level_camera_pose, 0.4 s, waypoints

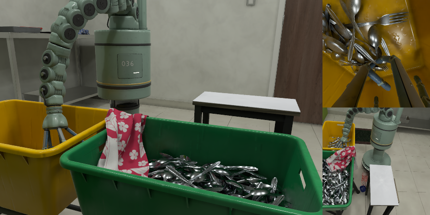R -397 470 878, 11 94 -32, 96 -19 -22, 182, tips 0 50 141, 8 -3 192, 76 104 177, -76 104 177, -8 -3 192. Camera 853, 0 26 96, 100 -1 0
R401618469511594468596481478182t500500500i500500500m500500500r500500500l500500500

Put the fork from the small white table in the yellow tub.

R401620469511594468596481477182i491503496m499500501r501500501l508503497
